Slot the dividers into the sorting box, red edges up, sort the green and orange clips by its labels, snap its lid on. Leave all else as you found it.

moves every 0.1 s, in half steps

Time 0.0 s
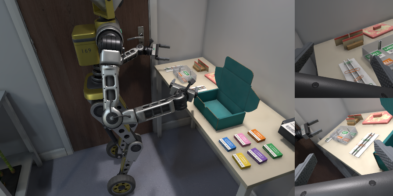C535 R542643478527518595591526469110e457639410 L533651602599514495489539409110e420654565

L500500500500500500460
R494488498496500505500 L503498482506504499460
R486468495491498508500 L507496458514508498460
R479456491488496513500 L510492434522512494460
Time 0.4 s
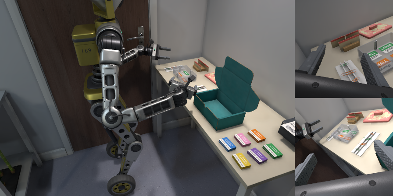C535 R540638477525523594591529469110e457636407 L534651596599513491486546412054e419654564

R477452490486496515500 L513488420528516493460
R477450490485496516500 L514486418530518493487
R477448490485496516500 L514482422530518493500
R476448489486496515500 L512480428529518495500
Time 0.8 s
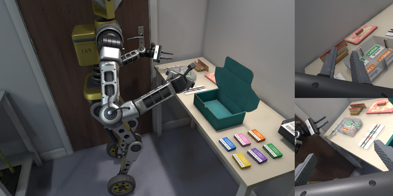C535 R535627475519536591587536467110e460625397 L537647579598511482479565427026e418653561

R476450489486496515500 L509478432529520495500
R476450492488496516500 L510478437530520493500
R476448492488496516500 L508476443530518493500
R476448489486496515500 L508474446530518493500
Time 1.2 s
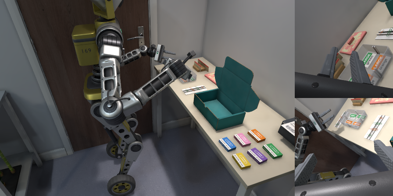C535 R530616473512547588584543466110e464615391 L539642565595512471473581447026e419654563

R476448489486496515500 L507472448530518493500
R477448490485496516500 L506472452530518493500
R477448490485496516500 L506472452529518495500
R477452490486496515500 L506472452530518493500
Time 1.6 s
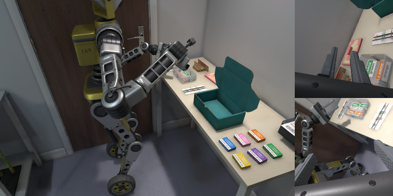C535 R525605470503557582579548463110e469603387 L541636554591516461472592471026e424655566

R480456490489498512500 L506472452530518493500
R486470492493498510500 L507472455529520495500
L507472455529520495500
L505472454530518493500
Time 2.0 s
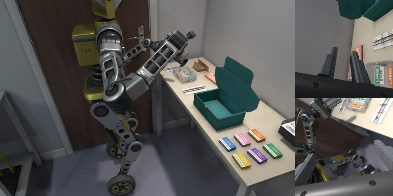C535 R522600469499561579577551461110e471597386 L542630544586521453474597497026e432655570

R500500500 L506472452530518493500
L505472454530518493500
L507474455529518495500
L505478461526516495500
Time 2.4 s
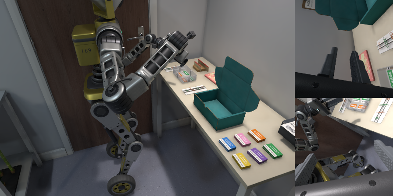C535 R522600469499561579577551462110e471597386 L544624534580528448480596522026e443655573

L503482470521512496500
L500488483512508497500
L500494493
hold
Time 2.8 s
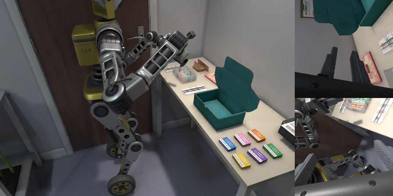C535 R522600469499561579577551462110e471597386 L544622531578531446484594530026e449654574

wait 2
B500500496
B500500490
B500500483
B500500477
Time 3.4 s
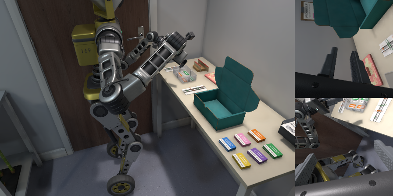C535 R521600467501561579576551459110e467597385 L544622528577531444484594531026e451654574

L501500498 B500500471
B500500464
B500500458
R498500499 B500500453
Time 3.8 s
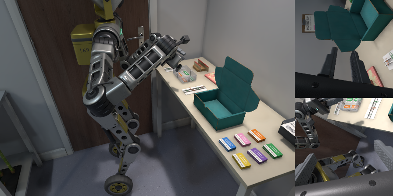C535 R516600457510561579571551452110e454597382 L546622516570531436488594532026e458654571

B500500447
L498500499 B500500442
B500500438
B500500433
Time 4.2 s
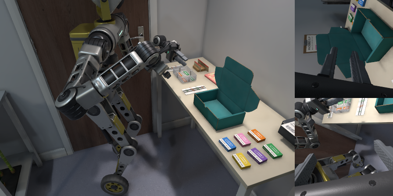C535 R506600444523561576562551440110e432597380 L545622496558531425493594534026e468654566

B500500429
B500500426
B500500423
L500500500 B500500420
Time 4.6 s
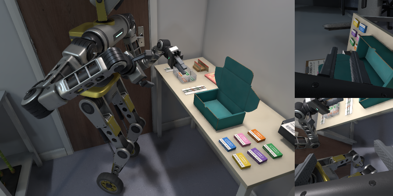C535 R489600429539561569547551428110e403597384 L540622472540531414501594534026e480654557

B500500418
B500500417
L500500500 B500500416
B500500416
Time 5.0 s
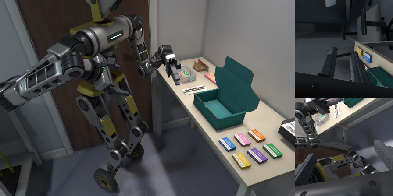C535 R468600418555561557527551418110e372597396 L527622446517531407510594533026e490654543

B500500416
B500500416
B500500417
B500500419
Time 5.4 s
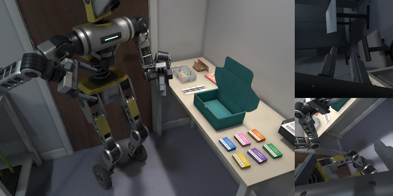C535 R443600412568561541506551414110e346597415 L508622425493531405518594530026e497654528

B500500421
B500500424
B500500427
B500500431
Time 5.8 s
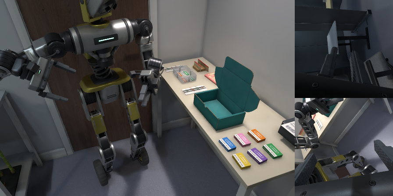C535 R420600413576561524486551415110e326597438 L486622410471531409524594525026e500654513

B500500435
B500500439
B500500444
B500500449
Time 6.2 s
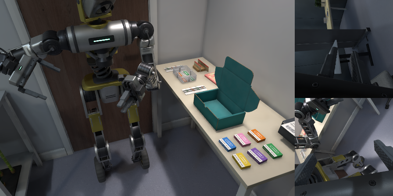C535 R403600417579561509470551419110e315597459 L466622402455531416528594520026e499654500

B500500454
B500500460
L502500501 B500500466
B500500473
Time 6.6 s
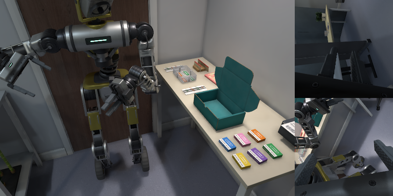C535 R391600421579561499460551424110e309597474 L453622398445531423531594516026e498654492

B500500479
R501500498 B500500485
L503500499 B500500492
B502500498
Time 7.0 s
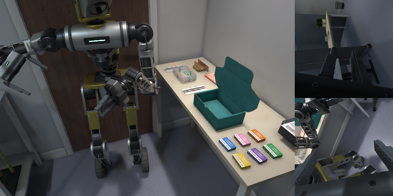C535 R387600423579561496456551426110e308597480 L448622398441531425531594514026e497654489

B510500500
B522500500
B535500500
B546500500
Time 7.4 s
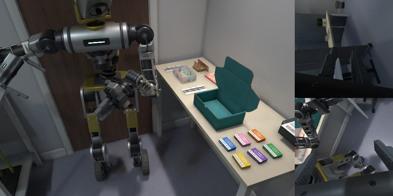C535 R388600415579561495456551426110e309597472 L449622389441531425531594514026e498654481

B554500500
R501502498 B559500500
B563500500
B564500500
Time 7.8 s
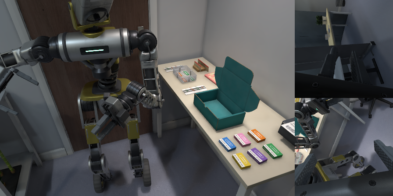C535 R391600390579561496456551426110e312597447 L452622364441531425531594514026e501654456

B563500501
B559500501
B553500500
B544500500
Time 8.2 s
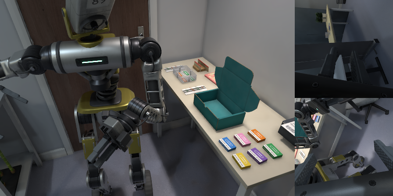C535 R395600364579561496457551426110e315597421 L455622338441531425531594515026e504654430

B533500500
B522500500
B510500500
B502500503
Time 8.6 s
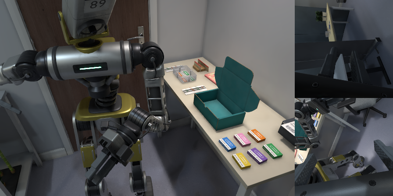C535 R396600353579561496457551426110e316597410 L456622327441531425531594515026e505654419

B499500509
B499500516
B500500524
B500500531
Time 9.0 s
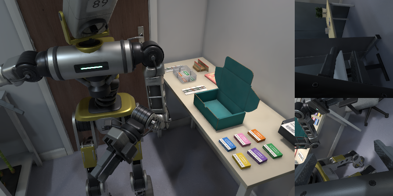C535 R400600352579561499460551424110e317597405 L461622329445531423531594516026e506654422

B501500538
R501500498 B501500544
R501500498 B500500551
L503500500 B500500556
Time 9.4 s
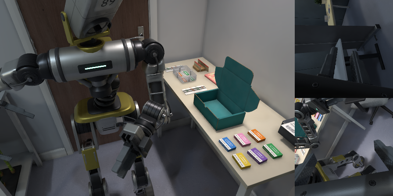C535 R412600346579561510470551419110e323596388 L476622332455531416528594520026e508654431

L501500501 B500500562
B500500567
R502500499 L500500500 B500500571
B500500574
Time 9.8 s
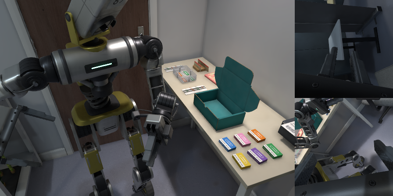C535 R431600342575561525487551415110e336596366 L497622341473531409524594525026e509654444

B500500577
B500500580
B500500582
L500500500500498500500 B500500583
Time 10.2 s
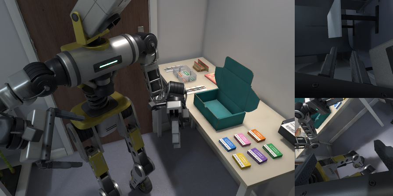C535 R455600343567561543508551414110e357596342 L519622357496531405517594530026e505654460

B500500583
L500500500 B500500583
B500500583
R500500502 B500500581
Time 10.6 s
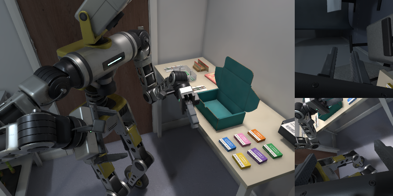C535 R479600349554561558529551419110e384596324 L537622379520531407509594533026e498654475

B500500579
B500500576
B500500572
B500500568
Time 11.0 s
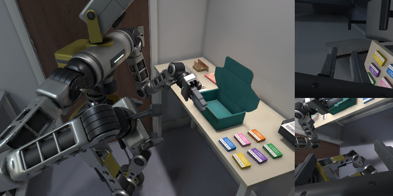C535 R499600360539561569547551428110e412596314 L548622403541531414501594534026e488654487

B500500563
B500500558
R498500498 B500500553
B500500547
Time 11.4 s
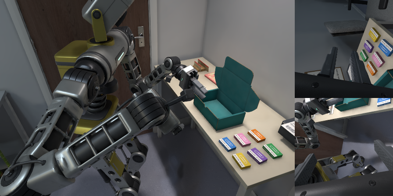C535 R512600372526561575559551438110e435596310 L553622423556531423494594534026e479654495

L499500497 B500500540
B500500534
B500500527
L500500500500502500500 B500500519
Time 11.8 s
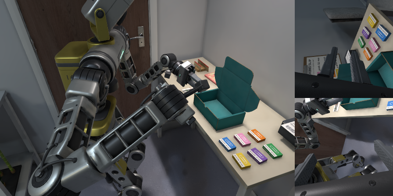C535 R519600379518561577566551444110e449596310 L554622435564531430491594533026e472654498

B500500512
R498500499 L501500498
hold
hold
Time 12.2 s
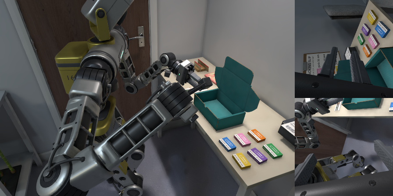C535 R520600381516561578567551446110e452597311 L554622437565531430490594533026e471654499

hold
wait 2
L505498503501498498500
L513492506502496492500e507498508
L523486508503492488500e512496517
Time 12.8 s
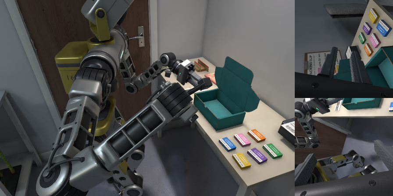C535 R520600381516561578567551446110e452597311 L556621437567530432492594533026e472654500

L529482513506490483500e519494522
L536474517506488477500e521492527
L542464519505486469500e524488533
L544452520508484464500e529484538
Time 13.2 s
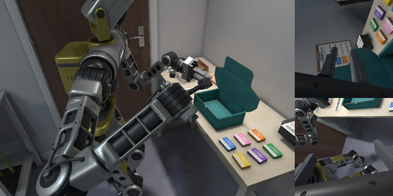C535 R520600381516561578567551446110e452597311 L563616441577520439505593537026e477652506

L543444522508486458500e534482542
L538434522511488452500e534478546
L529426518513492447500e536472552
L519418511517496439500e536466556
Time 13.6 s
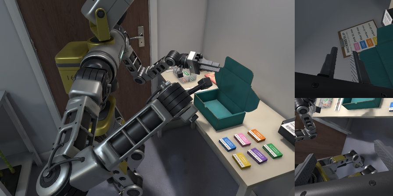C535 R520600381516561578567551446110e452597311 L572602445585496447533582546026e485647516

L505420503519500434500e535460558
L490426493525508432500e533454562
L474436484531516433500e531448563
L463456476537522433500e528442564
